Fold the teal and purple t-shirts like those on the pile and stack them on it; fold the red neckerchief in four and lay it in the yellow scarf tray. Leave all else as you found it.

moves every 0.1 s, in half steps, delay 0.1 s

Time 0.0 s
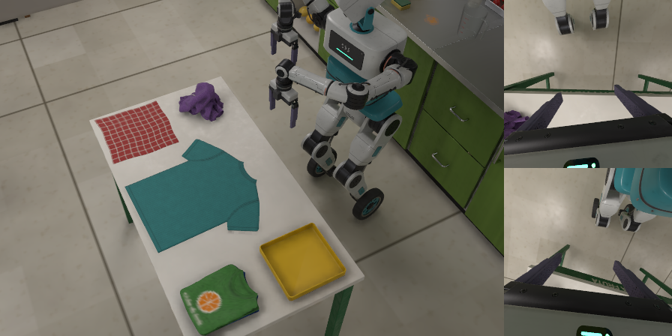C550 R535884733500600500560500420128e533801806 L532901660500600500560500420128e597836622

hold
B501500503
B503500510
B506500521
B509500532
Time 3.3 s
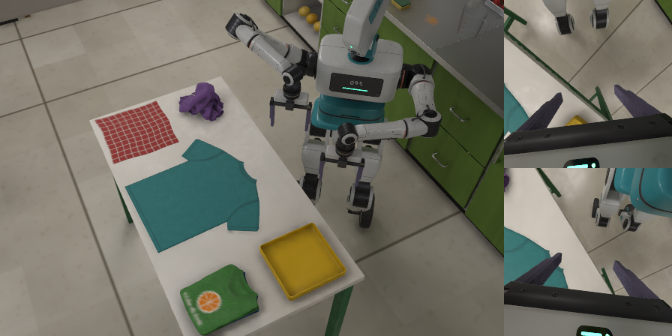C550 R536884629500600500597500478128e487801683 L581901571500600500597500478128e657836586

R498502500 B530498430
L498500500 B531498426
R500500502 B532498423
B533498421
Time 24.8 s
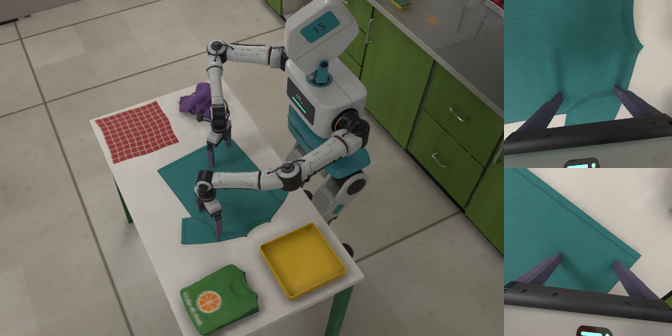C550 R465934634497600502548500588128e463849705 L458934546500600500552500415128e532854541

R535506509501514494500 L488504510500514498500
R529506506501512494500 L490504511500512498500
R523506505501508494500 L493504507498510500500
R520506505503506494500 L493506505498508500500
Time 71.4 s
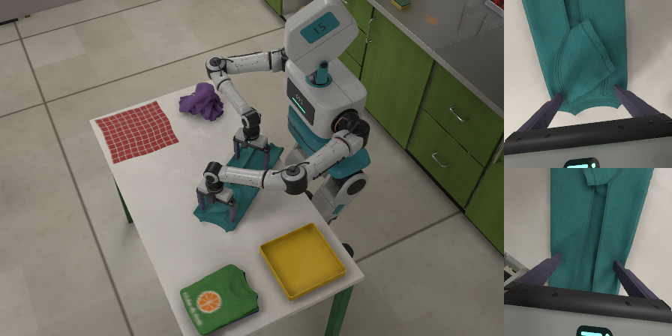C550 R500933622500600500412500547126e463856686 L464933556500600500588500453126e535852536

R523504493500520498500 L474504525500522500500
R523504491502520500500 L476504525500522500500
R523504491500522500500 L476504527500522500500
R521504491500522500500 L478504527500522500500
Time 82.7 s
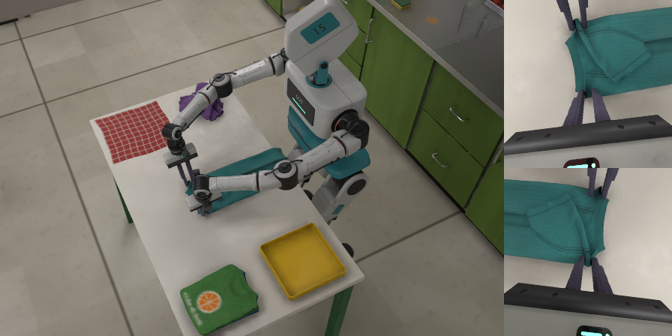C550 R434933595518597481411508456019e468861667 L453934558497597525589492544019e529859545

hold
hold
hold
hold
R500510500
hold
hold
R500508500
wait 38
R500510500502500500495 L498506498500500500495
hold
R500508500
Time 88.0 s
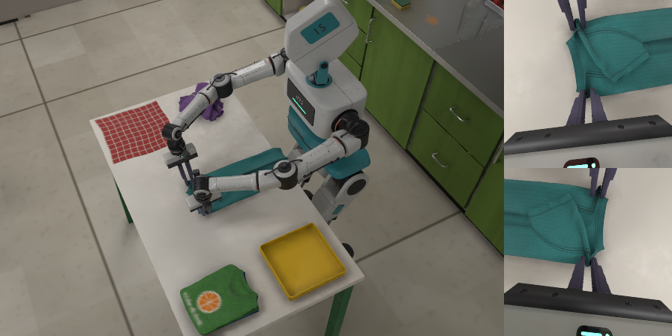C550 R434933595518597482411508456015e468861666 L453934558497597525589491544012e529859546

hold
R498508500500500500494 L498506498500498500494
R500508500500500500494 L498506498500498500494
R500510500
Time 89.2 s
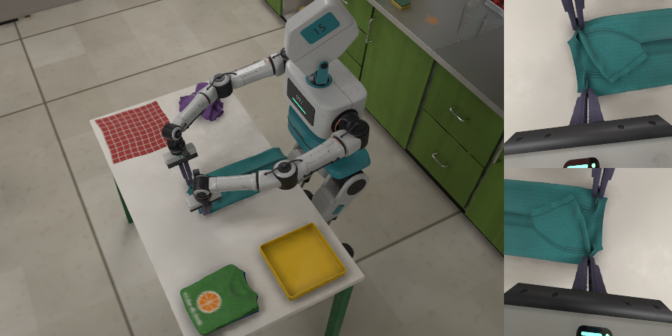C550 R434933595518597482411508455005e468861666 L453934558497597525589491545004e529859545

hold
hold
hold
hold
hold
L498506498
hold
hold
hold
L498508498
hold
hold
hold
hold
hold
L498506498
hold
hold
hold
L498508498
hold
hold
hold
hold
hold
hold
L498506498
hold
hold
hold
L498508498
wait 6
L498506498
hold
hold
L498508498
hold
hold
R502498500499500506500 L502494500497500506500
R506482503496500512500 L506480501494500511500
R511464506492500517500 L512462504491500519500
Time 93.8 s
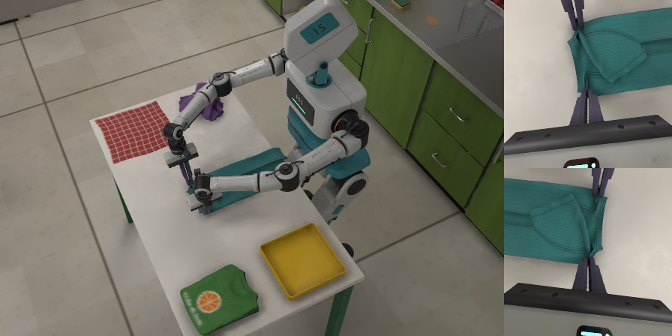C550 R435933595515597481411505455005e467861668 L453933558494597524589494545004e530858543

R517450508489500521500 L515450508489500523500
R521452511489500523500 L519452511488500525500
R523458511486500524500 L522458513491500523500
R525462512486500524500 L525462512489500523500
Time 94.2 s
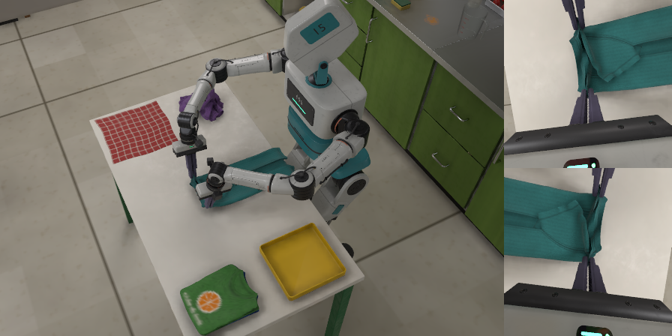C550 R438923597499596473411487456005e463856684 L457923560477596515588514544004e542851529

R526466514489498523500 L526466514488502525500
R526470514489498523500 L528470514488502525500
R528476514489500521500 L528476514489500523500
R525482512490500517500 L525482512492500517500
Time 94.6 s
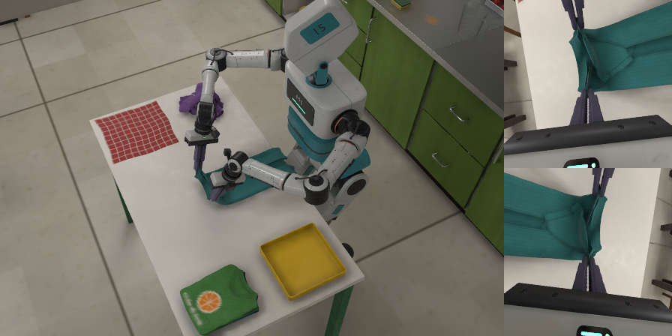C550 R444915600481591464416466458005e462853698 L463915562459591507584534542004e553847520

R517490508494500513500 L517490508494500511500
R508498503497500506500 L508496503497500506500
hold
L500500500
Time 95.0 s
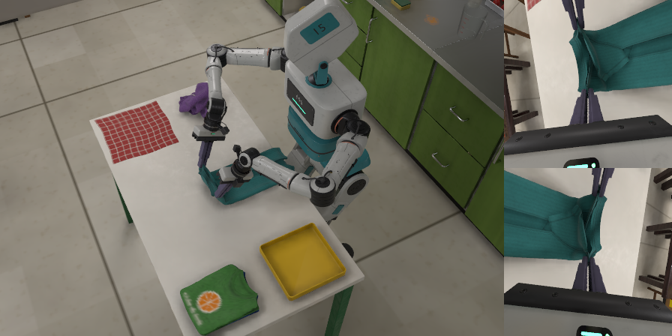C550 R447913601474588460419458460005e463852703 L466913564453588504581542541004e558845518

R500500500
hold
L500500500500500502500
B499500500
B494500500
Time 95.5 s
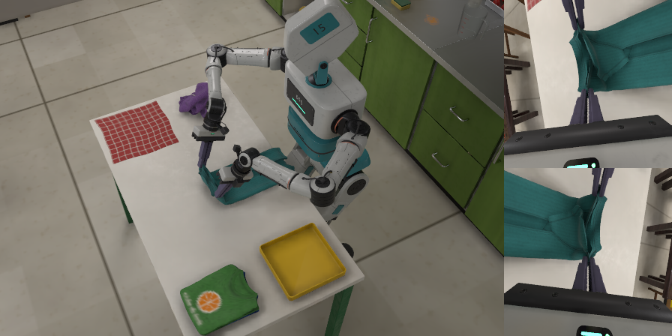C550 R447913601474588460419458460005e463852703 L466913564452588504581542541004e558845517

B483500500
B470500500
B459500500
B451500500
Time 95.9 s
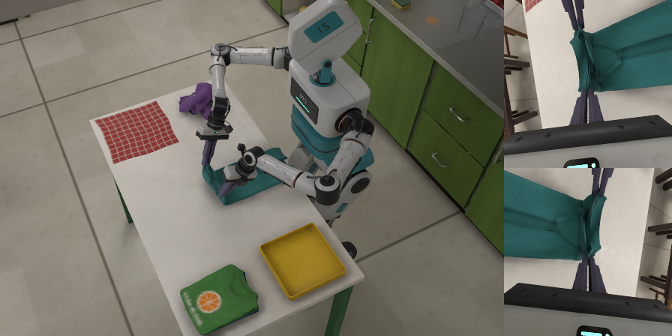C550 R453914604475588461418459460005e469852706 L472914567452588504581542541004e564846521

B444500499
B439500499
B437500500
B437500500
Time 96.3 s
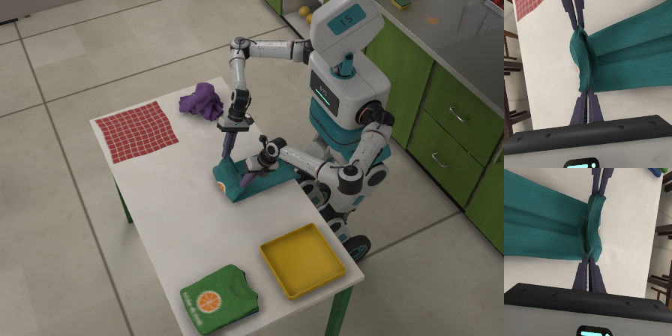C550 R475914616474588460418458460005e490852717 L493913579452588504581542540004e586846532

B440500500
B445500499
B453500499
L498502500 B462500500
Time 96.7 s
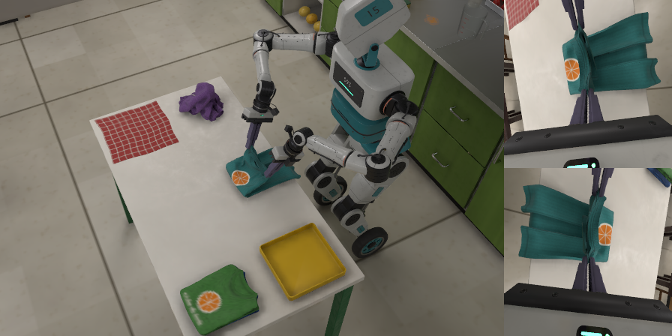C550 R499913628474588460419458460005e514852730 L517913591452588504581543540004e609846544

B473500500
B485500500
hold
hold
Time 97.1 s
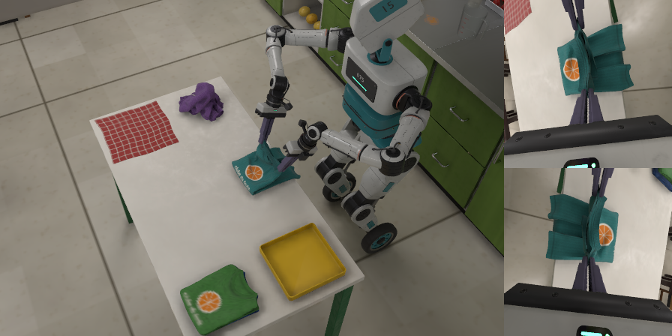C550 R510913634474588460419458460005e526852736 L529913597452588504581543540004e621846550

hold
hold
hold
hold
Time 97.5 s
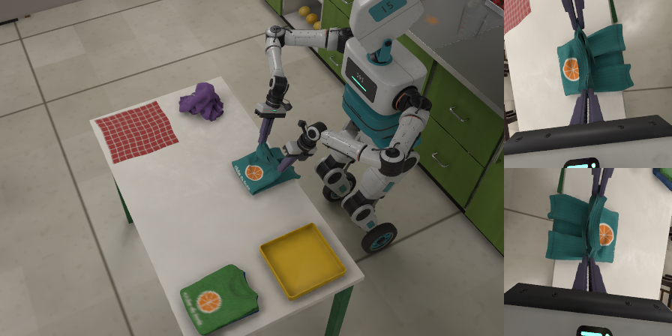C550 R509914634474588460418458460005e525852735 L528913597452588504581542540004e620846550

R504502503497500504500 L506502503497500504500
R511504506497500510500 L511506506495500509500
R519510509494500515500 L517510506492500515500
R521514509491500519500 L521514509492500517500
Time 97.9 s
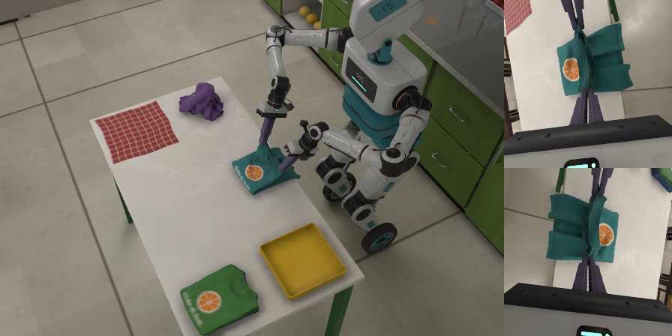C550 R511914634471587459420455460005e526853737 L529914597449586502580546539004e622846549

R523516511489500519500 L523516511491500519500
R523518511489500521500 L523518509489500521500
R521520509489498521500 L521522509489500523500
R519520509489500521500 L519522509489498523500
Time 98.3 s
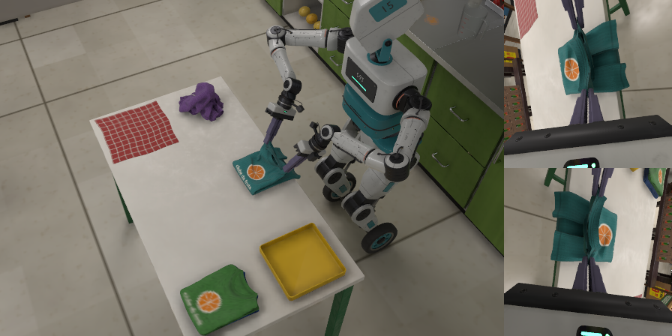C550 R516917636459578453428441464005e527857741 L534917599438578496572559536004e626851547

R517522508489500521500 L517522508489498521500
R517524508489500521500 L515522508489500521500
R511520506492500517500e504518501 L511520506492500517500e500524502
R506510501
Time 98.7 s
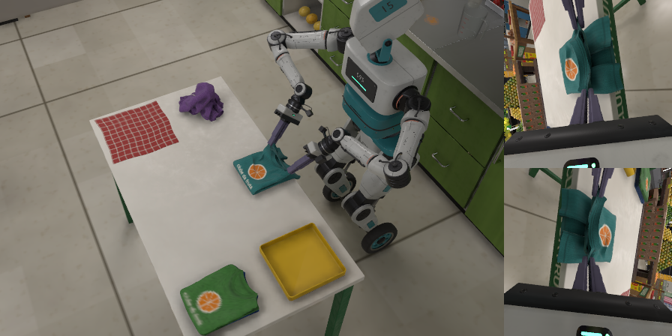C550 R520922638448567447438427470005e529866744 L538922601426566490561573531004e628860547

L500502500
hold
hold
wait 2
R507514505506500489500 L506514503506502489500
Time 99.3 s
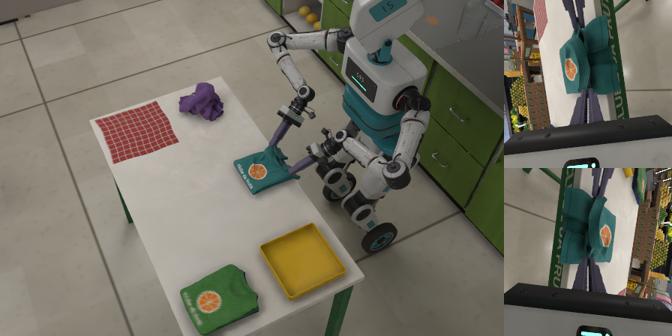C550 R520924639445564446441425471005e529866743 L539924601424564489559575530004e627860547

R513526508513500478515 L513524506511502477516
R509520505513500478500 L510518503511502477500
R506508503509500481534 L506508503509502481534
R502504502509500481500 L504504501509500481500
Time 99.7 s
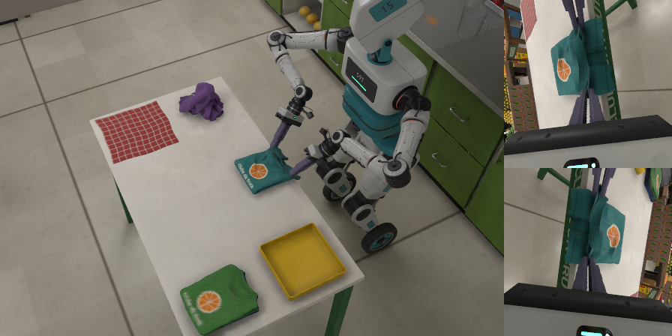C550 R522927640454574451432435466013e528864742 L541927602432573494568566533017e627858547

R502502502511500479508 L502502502509500479504
R504504503511498477500 L502504502511500477500
R506506503511500477500 L508508503514500476500
R513508508511500477500e496478487 L515508506512500475500
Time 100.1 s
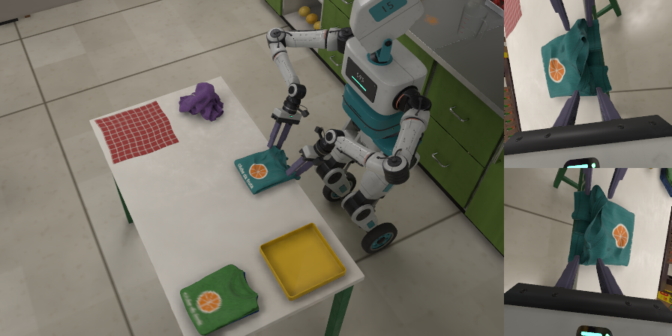C550 R523928640466583456423449461042e527860741 L541928603444583499577552538042e625853547

R523506511514500476500e495480489 L521506511512500475500e488480502
R528504514514500476500 L526504514512500475500
R530502514512500475500 L530502516511500477500
R532502517509500481500 L534502517511500481500
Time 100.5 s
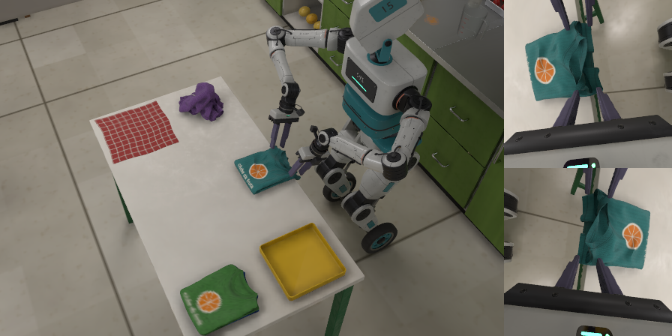C550 R527929642482592465416467458042e526856739 L546929605461592507585533541042e623849548

R532500517508500487500 L534500517508500485500
R534498517505500493500 L534498517
R534494517500500498500 L534496517
R532488517497500506500 L532490515497500506500
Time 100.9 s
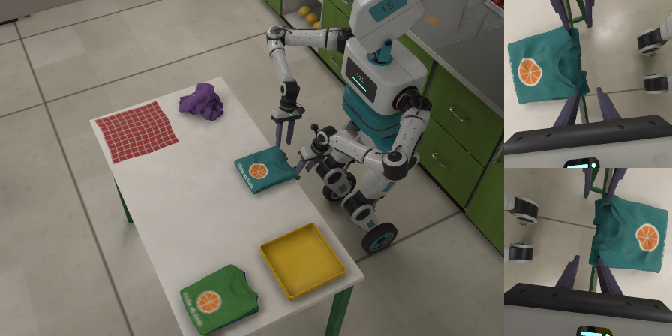C550 R534929646492595470413479456042e526856740 L553929608471595513588521543042e624849548

R526484514495500509500 L526484514495500509500
R515490508 L515488508
hold
L500500500500500500500
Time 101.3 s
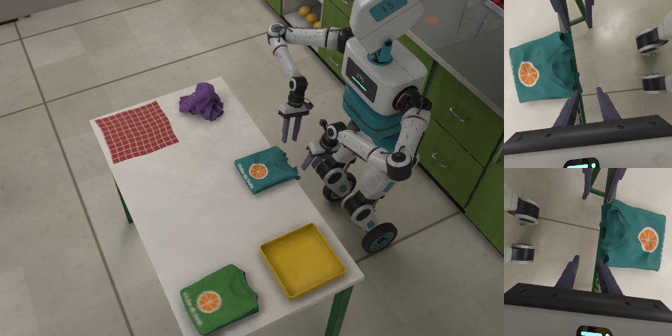C550 R540927649488594467414474457042e527855743 L559927611467594510587526542042e627848546

hold
hold
R502500498498502498500 L500502500504498501500
R502502498495506493500 L500504502508494499500
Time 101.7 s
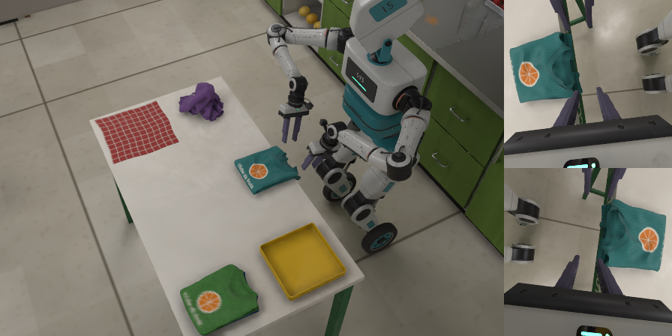C550 R540927649489594467413474457042e527855742 L559927611466594510587526542042e627848546

R504504499491508491500 L501506504514490500500e517502492
R504506499488510486500 L501506506518488503500
R506506497484514484500 L501506508524484503500
R506508497482518481500 L503506508526482502500
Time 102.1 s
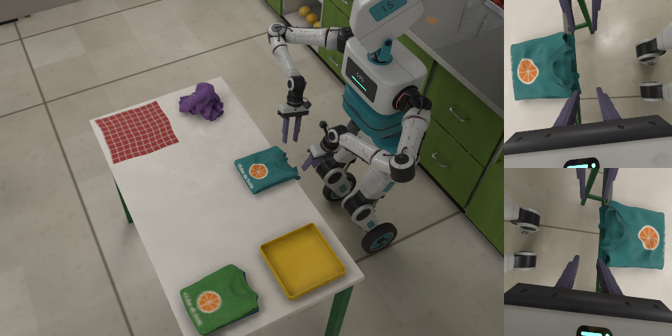C550 R541928648493592462410478463042e528857746 L559928612465592517583522551042e630849545

R506508499483518479500 L503506506528482502500
R506506499483516479500 L501508506528482504500
R504506499483518479500 L501508504526480504500
R504506499482518481500 L502506502526480502500
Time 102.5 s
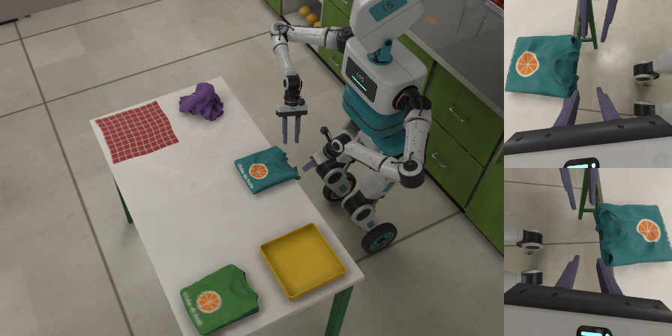C550 R542929648501587451403488478042e532861755 L559929614460587531575511565042e639854542

R502506500482518481500 L502506502526482502500
R502506500482518481500 L502506500526482504500
R502506500482518481500 L502506498524482503500
R502506500484516484500 L502506498524482503500
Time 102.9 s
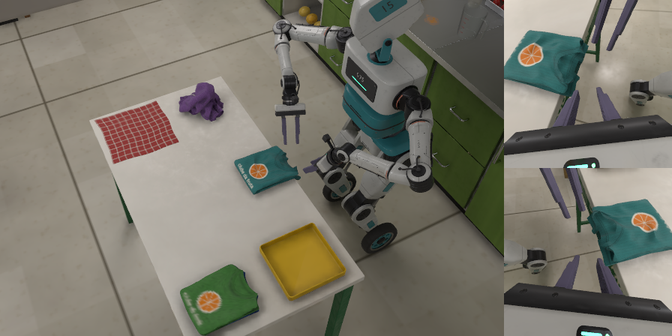C550 R543931648505579439400501493042e536864763 L560931614454579541564498577042e648858541

R500506502484516484500 L500506500524482503500
R500506502484518484500 L500506498524482503500
R500506502484518484500 L502506498522482503500
R500506500484516484500 L502506498522482503500
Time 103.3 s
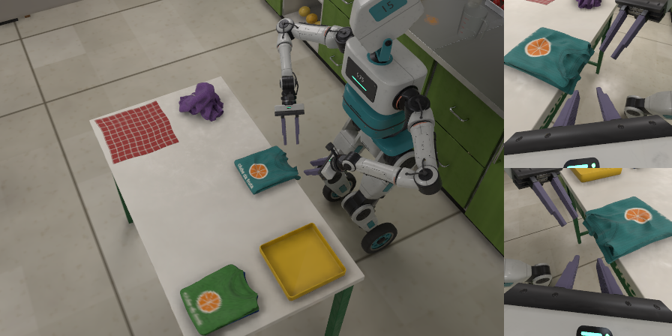C550 R543932648506570429401514505042e540866769 L560932614446570547553485583042e655861541

R498506502486516484500 L502506498522482503500
R500506500486516484500 L500506498522482503500
R500504500484516486500 L500506498520484503500
R500504502484516486500 L500504498520484503500
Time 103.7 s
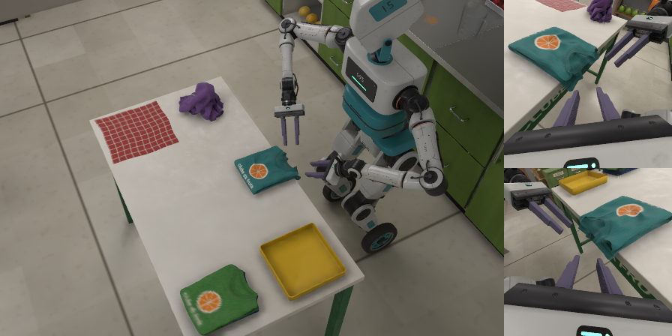C550 R543933648505561421405527515042e544869773 L560933613438560550542472586042e661864542

R500504500486516484500 L500504498520484503500
R500504500486516484500 L500506498520484503500
R500504500484516486500 L500504500522484503500
R498504500484516486500 L500504500522484503500
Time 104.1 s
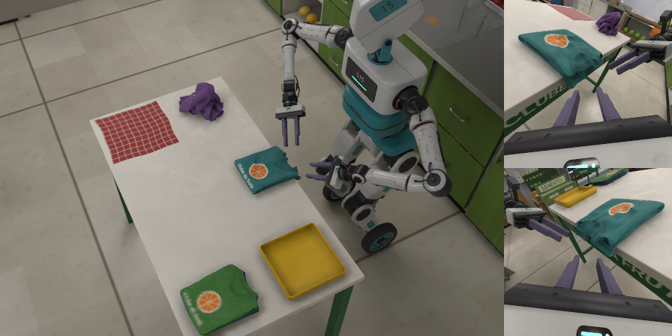C550 R543934648501551414411540522042e547871776 L560934613431551550532459586042e665868543

R498504498484516486500 L498504500520484505500
R501504496484516486500 L498504500520484505500
R500504498484518484500 L498502502522484505500
R498502498484518484500 L498502502522482505500
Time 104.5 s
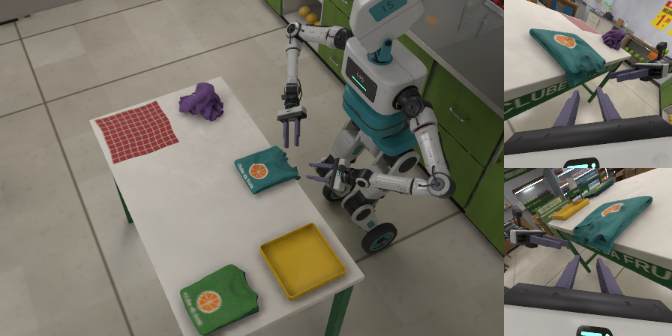C550 R543935648496540408420553527042e553878778 L560935613423541549523447581042e672877546

R498502498484516486500 L498502500522482503500
R498502498484516486503 L498502500522484503503
R498502498484518484500 L496502501522484505500
R498502498484520484508e560552504 L496502501522482505507
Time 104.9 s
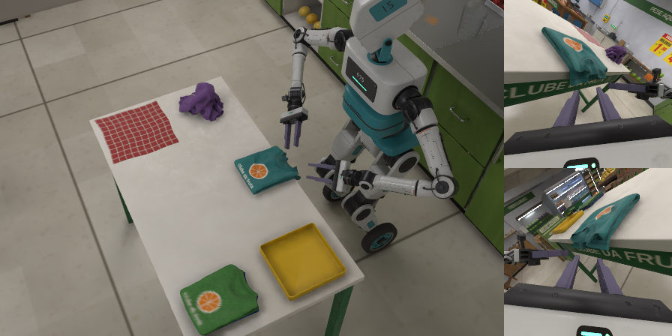C550 R543935647488530405430565529042e562887780 L560935613416531545515434574042e679886553

R498502498484520486500e561550500 L496502501523480505500
R496500497482518485512e557544496 L496500499523480505513
R496500497482518483500 L496500499522482505500
R498500498482520483505 L496500499523482505505e527542554
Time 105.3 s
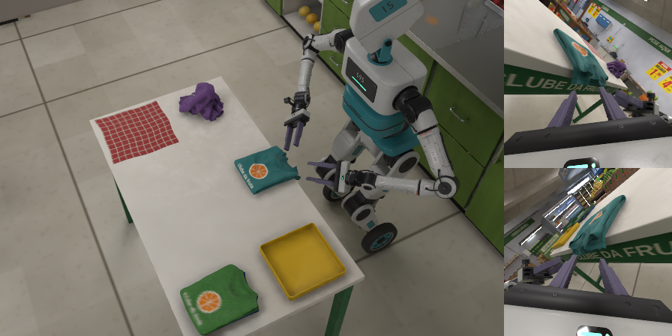C550 R542936647477519405443577529055e574897780 L559936614410521537508422562055e685896562

R496502499482522483500 L496502499523480505500
R496500499482522483505e557534486 L498500498523478505505e524538562
R494500499482522483500 L496500497523478505500
R494502501482522483506 L497500495525478506506
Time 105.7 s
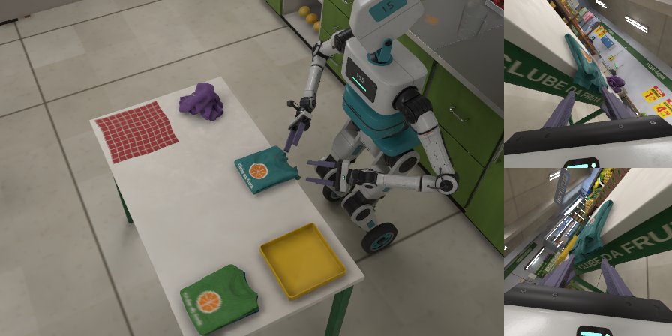C550 R542936646465510407458587525065e587906777 L558936613404511526503413548065e691905574

R495502503480524481500 L499500496525476506500
R494500503480526481505 L499502494525476506505
R494502503482526481500 L499502492526476504500
R493502505482524483500 L499502490524476503500
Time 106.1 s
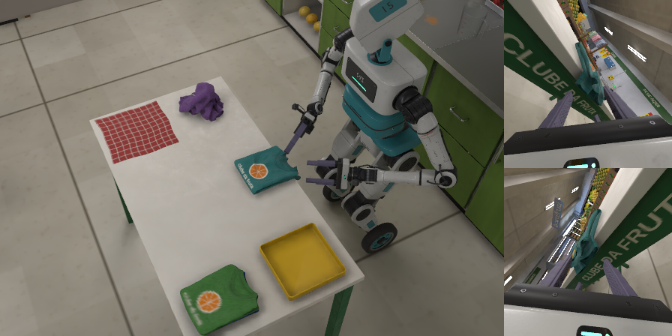C550 R540936647449503414475595518076e600912772 L557936612401504511500405531076e694911588

R497502504489514490500 L501502496514486504500e503510533
Le494498485
Le487492462
R500500500500500500500e508502497 L500498500500500500500e484490455
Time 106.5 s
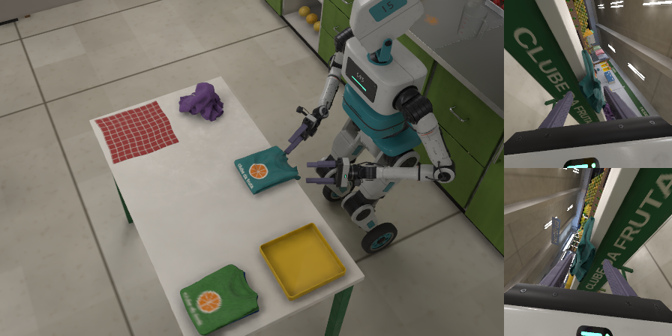C550 R539936648440500420484598512076e607914768 L557936611400501500499402520076e695914595

Re508502497 Le482490453
Re492498503 L500500500e485492464
Re468494510 Le492496483
Re454492514
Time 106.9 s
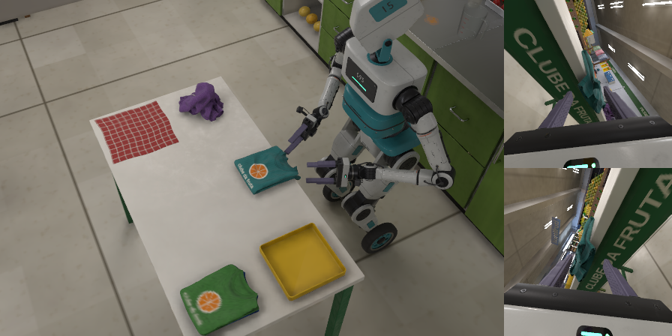C550 R539936648440501420484598512076e608914768 L557936611400501500499402520076e692912586

R500500500e446490513
Re442488512 L500500500
Re440486508
Re439486505
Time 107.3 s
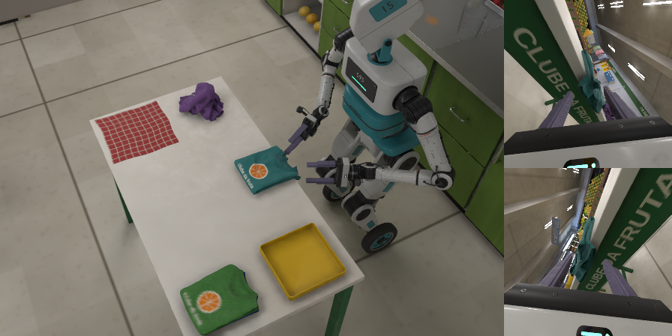C550 R539936648440500420484598512076e596912771 L557936611400501500499402520076e691912585

Re439486502
R500500502498504498504e452490497 L500500498504496501504
R497502504491512491500e490506488 L503502494514486502500
R495504505486520486500 L503504492520480503500
